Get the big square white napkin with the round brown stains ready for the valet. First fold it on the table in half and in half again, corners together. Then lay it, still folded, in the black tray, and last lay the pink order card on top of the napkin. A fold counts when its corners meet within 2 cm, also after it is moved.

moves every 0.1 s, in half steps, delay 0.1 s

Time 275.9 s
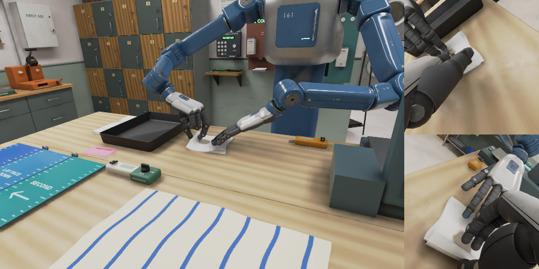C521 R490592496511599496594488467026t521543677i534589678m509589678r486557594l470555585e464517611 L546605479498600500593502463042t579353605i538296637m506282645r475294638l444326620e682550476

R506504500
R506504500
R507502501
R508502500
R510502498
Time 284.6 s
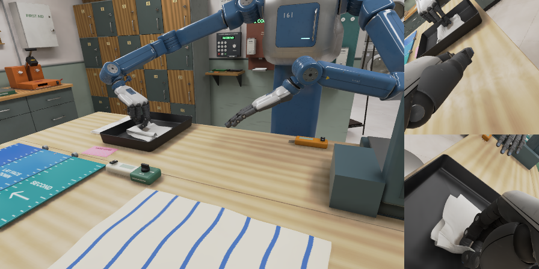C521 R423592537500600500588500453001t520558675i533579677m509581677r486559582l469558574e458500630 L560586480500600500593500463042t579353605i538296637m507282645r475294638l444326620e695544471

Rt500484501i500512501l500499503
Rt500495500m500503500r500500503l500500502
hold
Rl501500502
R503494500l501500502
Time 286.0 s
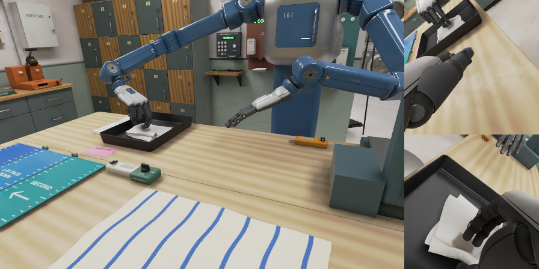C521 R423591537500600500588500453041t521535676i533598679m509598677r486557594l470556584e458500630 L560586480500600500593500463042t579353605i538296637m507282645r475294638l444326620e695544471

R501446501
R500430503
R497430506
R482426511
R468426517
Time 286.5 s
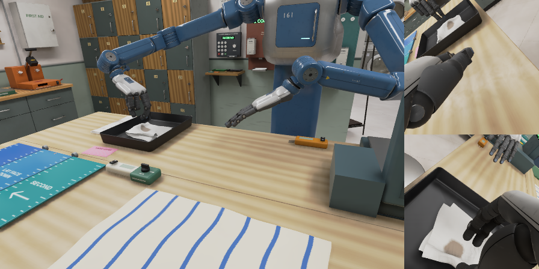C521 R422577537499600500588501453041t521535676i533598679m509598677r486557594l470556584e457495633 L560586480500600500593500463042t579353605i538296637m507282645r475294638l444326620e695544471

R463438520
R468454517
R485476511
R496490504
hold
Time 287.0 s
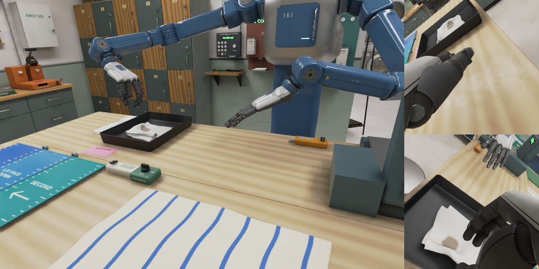C521 R414565541500600500588500453041t521535676i533598679m509598677r486557594l470556584e456490634 L560586480500600500593500463042t579353605i538296637m507282645r475294638l444326620e695544471

hold
R510498495500506500500t500501500i500497499m500499500
R516500488500516500500t500501500i500498499m500501500e499496501
R525504482500524500500t500506499i500496499m500498500r500500499l500500499
R527504476499530501500t500501500i501500500m500500501r500500501l500499501
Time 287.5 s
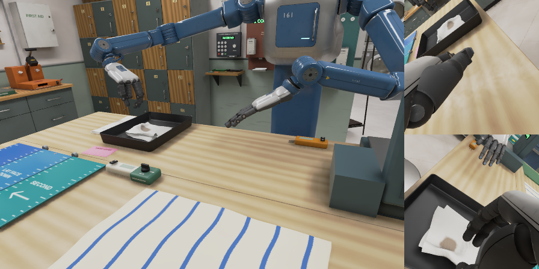C521 R416566539500600501585500447039t521536676i533595678m509598677r486557594l470556584e456490635 L560586480500600500593500463042t579353605i538296637m507282645r475294638l444326620e695544471

R531506474499534501500i500501500m501500500r500500501
R533508473497536500500t501508499i500497500m500496499r500500498l500500499
R531508472497536500500t500500501i500500501m500498500r500500499l501500500
R531506472497536500500t500503500i500499500m500498500
R531506472497536500500t499496501i500501500r500500501l500500501
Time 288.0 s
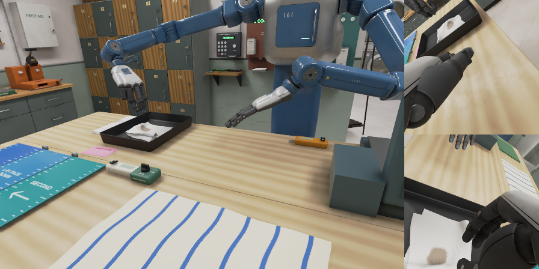C521 R423569532500600501564501423032t522541676i534594678m509595678r486557593l470555584e457486642 L560586480500600500593500463042t579353605i538296637m507282645r475294638l444326620e695544471

R531508472497536500500
R533512473499536501500t500498500
R531510474497536503500
R530512473496536502500
R529512475497536500500
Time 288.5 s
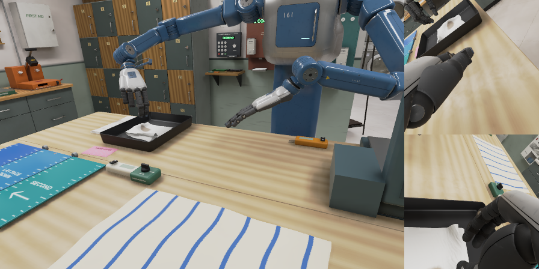C521 R430572524500600501535501406034t521539677i534594678m509594678r486557594l469555585e457482647 L560586480500600500593500463042t579353605i538296637m507282645r475294638l444326620e695544471

R527514476499536501500
R526514478499536501500
R526516478496536502500
R526516478497536503500
R526518478499536501500
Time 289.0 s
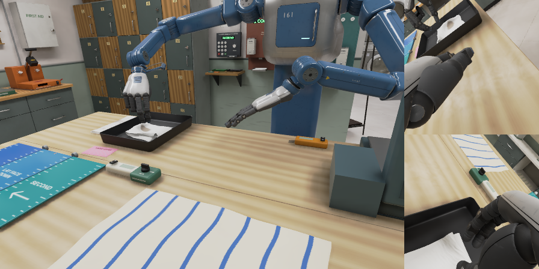C521 R436577517501600501503501400034t521539677i534594678m509594678r486557594l469555585e458482648 L560586480500600500593500463042t579353605i538296637m507282645r475294638l444326620e695544471

R524518476499536501500
R523518478499534501500
R522514479499530501500
R519510485499524501500e499520483
R512506490500516503500
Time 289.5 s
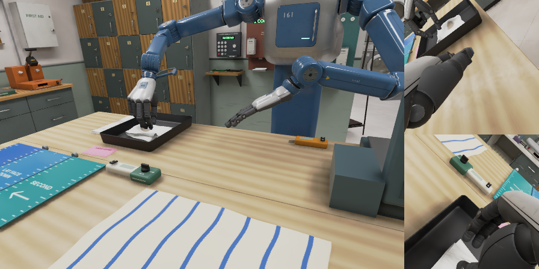C521 R441582511501600501473501404034t521539677i534594678m509594678r486557594l469555585e458486646 L560586480500600500593500463042t579353605i538296637m507282645r475294638l444326620e695544471

R507500495499508501500
hold
hold
hold
R500514497504500501500
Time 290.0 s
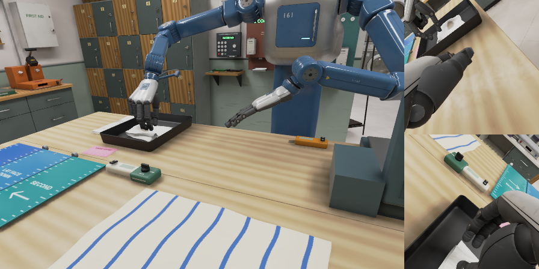C521 R442583510501600500467500406034t521539677i534594678m509594678r486557594l469555585e458487645 L560586480500600500593500463042t579353605i538296637m507282645r475294638l444326620e695544471

R497530494506500500500
R497532494
R496524499501498501500
R501520501
R503516503
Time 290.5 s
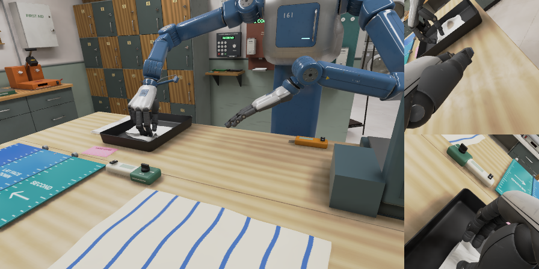C521 R441590509501600503468503405034t521539677i534594678m509594678r486557594l469555585e458492642 L560586480500600500593500463042t579353605i538296637m507282645r475294638l444326620e695544471

R503508503
hold
hold
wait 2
R503500503500502500500
R503504503
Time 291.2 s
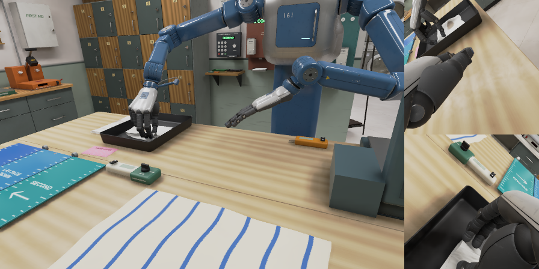C521 R441592509501600503468503405034t521539677i534594678m509594678r486557594l469555585e458493641 L560586480500600500593500463042t579353605i538296637m507282645r475294638l444326620e695544471

hold
hold
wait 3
Rt500503500i500497500m500497500
Rt500505500i500496500m500496500
Ri500496500m500496500
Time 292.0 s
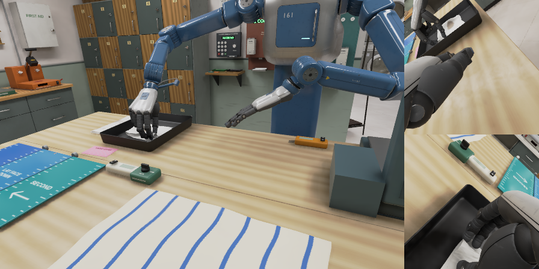C521 R441593510501600503467503406031t522540677i534593678m509593678r486557594l469555585e458494641 L560586480500600500593500463042t579353605i538296637m507282645r475294638l444326620e695544471

Rt500504500i500496500m500496500
Rt500504500i500496500m500496500
Rt500504500i500496500m500496500
Rt500504500i500495500m500496500
Rt500504500i500495500m500496500
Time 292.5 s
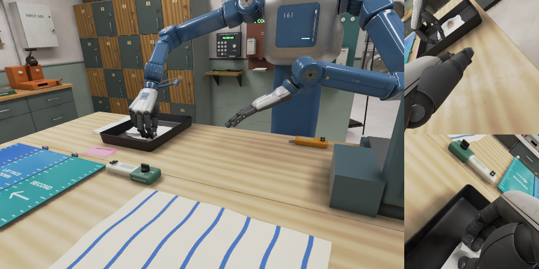C521 R441593510501600503467503406018t522547677i534586678m509586678r486557594l469555585e458494641 L560586480500600500593500463042t579353605i538296637m507282645r475294638l444326620e695544471

Rt499504500i500495500m500495500
Rt499504500i500495500m500495500
Rt500504500i500495500m500495500
Rt500504500i500495500m500495500
Rt500505500i500494500m500495500
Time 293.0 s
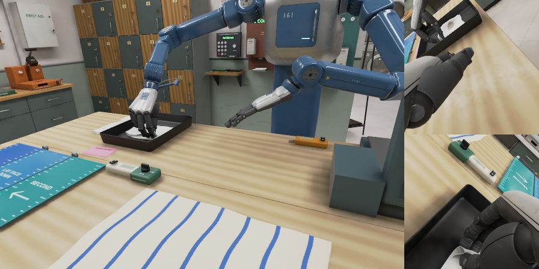C521 R441593510501600503467503406004t521553677i534578678m509579678r486557594l469555585e458494641 L560586480500600500593500463042t579353605i538296637m507282645r475294638l444326620e695544471

Rt500505500i500494500m500495500
Rt500505500i500494500m500494500
Rt500506499i500494499m500494499
Rt500504499i499496499m500497499
Rt501510497i498493498m499494497r500500499l501500499
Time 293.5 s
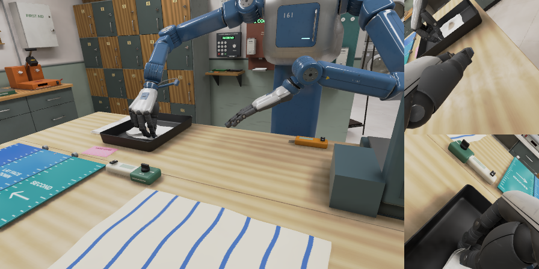C521 R441593510501600503467503406000t521555678i535573679m510575680r486557594l469555585e458494641 L560586480500600500593500463042t579353605i538296637m507282645r475294638l444326620e695544471

Rt501516495i497491497m499492496r500500496l501501496
Rt502520493i497490496m499490495
Rr500500496l501501496
Rr500500496l501501496
Rr500500496
Rr500501496l500501497
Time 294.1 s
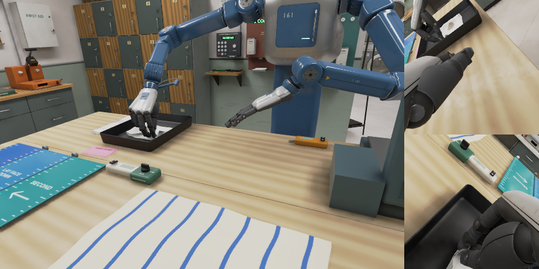C521 R441593510501600503467503406000t521556677i535572679m510574679r486557588l470557579e458494641 L560586480500600500593500463042t579353605i538296637m507282645r475294638l444326620e695544471

Rr500501496l500501497
R503498500500500497500r499501496l500501497
R501496501497500489500r499501496l500501497
R500494503492500482500
R496492504488502478500r500502498l500501498
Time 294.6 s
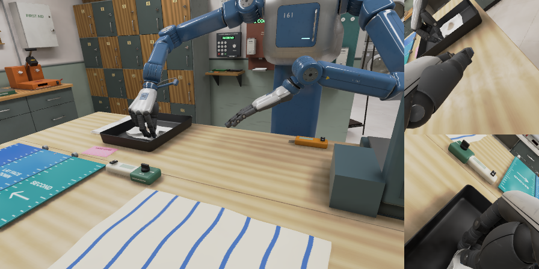C521 R441593509504600502468504405000t521556677i535572679m510574679r486558582l470559574e458493641 L560586480500600500593500463042t579353605i538296637m507282645r475294638l444326620e695544471

R494492503489502479500
R496492502491500483500r500502499
R500494500492500488500r499502499
hold
hold
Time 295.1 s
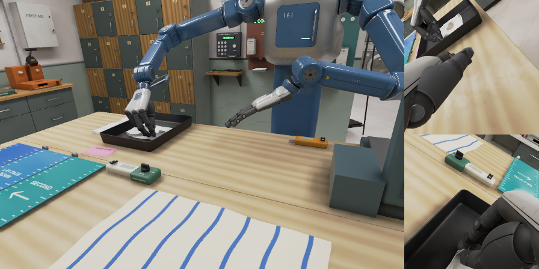C521 R440592509520598494468501405000t521556677i535572679m510574679r486561579l469560572e458492643 L560586480500600500593500463042t579353605i538296637m507282645r475294638l444326620e695544471

hold
hold
hold
R504498501505500507500
R506498500508498515500
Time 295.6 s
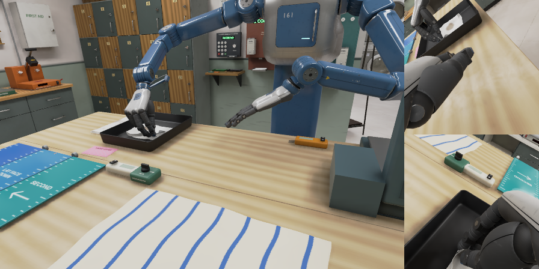C521 R440592509521598493467501406000t521556677i535572679m510574679r485561579l469560572e458492643 L560586480500600500593500463042t579353605i538296637m507282645r475294638l444326620e695544471

R510496498509498519500
R508496500511498524500
R506498500510498522500
R504498498506498517500t502518494
R503496500503498508500
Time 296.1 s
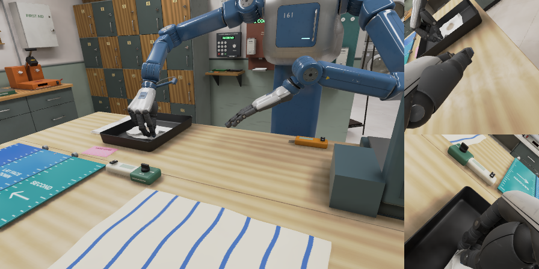C521 R440592509503600502468503405000t521556677i535572679m510574679r485561579l469560572e458493641 L560586480500600500593500463042t579353605i538296637m507282645r475294638l444326620e695544471

hold
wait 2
Rt502515495i497493498m499493496r500500501l501499501
Rt501501498i499506500m499505498r500497504l501499502
Rt501485499i501518500m499518499r500499507l501497507
Rt501479500i500518499m499520499r500498508l501497510
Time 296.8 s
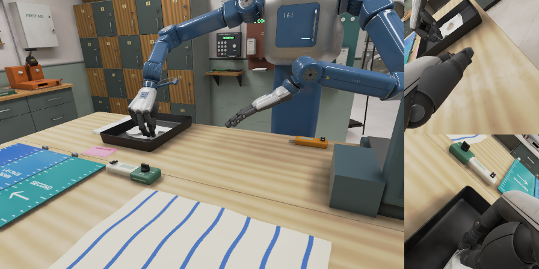C521 R440592509501600503469503405000t520557677i534573679m509576678r486560581l469559573e458493641 L560586480500600500593500463042t579353605i538296637m507282645r475294638l444326620e695544471

Rt500480501i500519500m500517501
Rt500491500r500500503l501499505
R504496501m500503500r500500503
Rr500500503l500500502
Rr500500503
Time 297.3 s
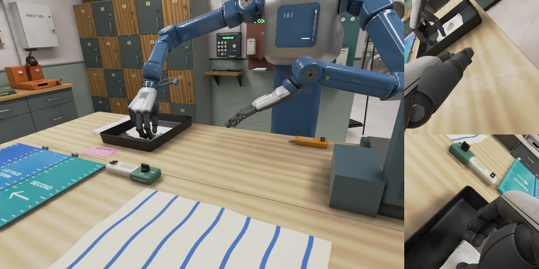C521 R440592509501600503469503405040t522536676i534597679m509598678r486558590l470555584e458493641 L560586480500600500593500463042t579353605i538296637m507282645r475294638l444326620e695544471

Rr500499502
hold
R501496501r500499501
hold
R501494501
hold
R504496501
hold
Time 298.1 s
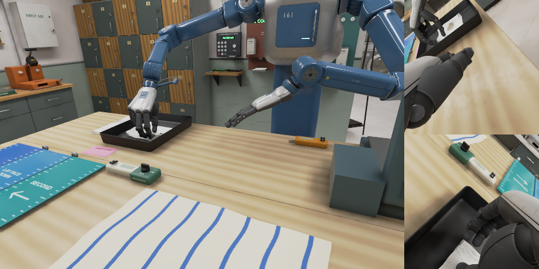C521 R440592509501600503469503405041t522535676i534597679m509598678r486557594l469555585e458493641 L560586480500600500593500463042t579353605i538296637m507282645r475294638l444326620e695544471

hold
hold
hold
R501474501
R501450501
R497434503
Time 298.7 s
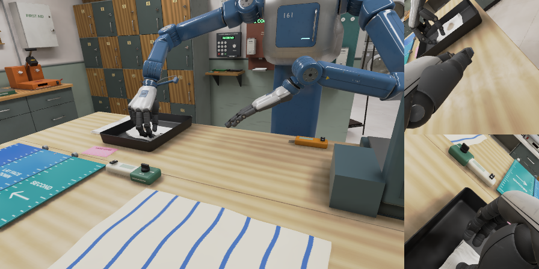C521 R440589509501600503469503405041t522535676i534597679m509598678r486557594l469555585e458492641 L560586480500600500593500463042t579353605i538296637m507282645r475294638l444326620e695544471

R490436508
R470442516500492500500
R446452524500484500500
R425462535497480500500
R414470541497478500500
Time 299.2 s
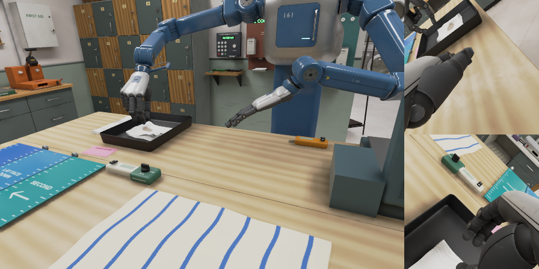C521 R432574513500600503476503403041t522535676i534597679m509598678r486557594l469555585e457483646 L560586480500600500593500463042t579353605i538296637m507282645r475294638l444326620e695544471

R410472543497478500500
R418474539497478500500
R436478531497482500500
R456484522500488500500
R479490511
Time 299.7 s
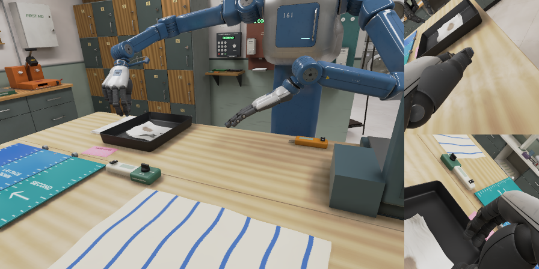C521 R411569523500600500495500400041t522535676i534597679m509598678r486557594l469555585e457479648 L560586480500600500593500463042t579353605i538296637m507282645r475294638l444326620e695544471

R496496504
hold
hold
R512498522493504502500
R525502547487508502500
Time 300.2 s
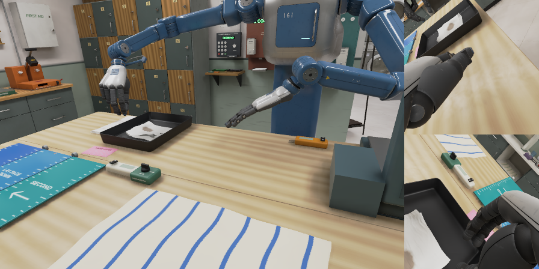C521 R409568524500600500496500400041t522535676i534598679m509598678r486557594l469555585e457479648 L560586480500600500593500463042t579353605i538296637m507282645r475294638l444326620e695544471

R537504572480512504500
R545506581478514504500
R536504568482514502500
R522504541490508502500
R512504522494504500500e506496514
